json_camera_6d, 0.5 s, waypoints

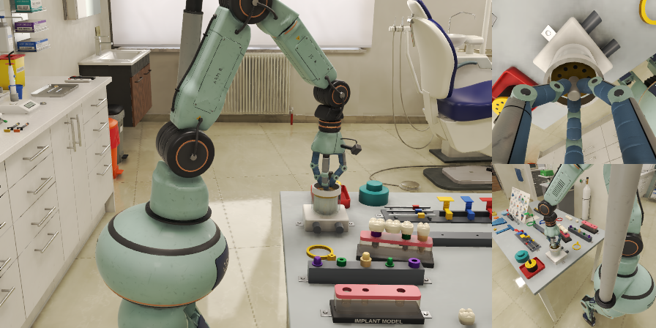R 221 51 1596, -1 95 32, -97 7 -25, 9, tips 0 -12 145, 11 6 146, -11 6 146. Base. Camera 1540, 0 -95 -32
{"arm": {"position": [0.221, 0.051, 1.596], "rotation": [0.256, 0.307, -0.916, -0.967, 0.071, -0.246], "gripper": 0.009, "thumb": [0.000, -0.012, 0.145], "index": [0.011, 0.006, 0.146], "middle": [-0.011, 0.006, 0.146]}, "base": [0.000, 0.000, 0.000]}

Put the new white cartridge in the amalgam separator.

{"arm": {"position": [0.221, 0.054, 1.597], "rotation": [0.256, 0.308, -0.916, -0.967, 0.072, -0.245], "gripper": 0.027, "thumb": [0.000, -0.024, 0.146], "index": [0.022, 0.012, 0.146], "middle": [-0.021, 0.012, 0.146]}, "base": [0.000, 0.000, 0.000]}
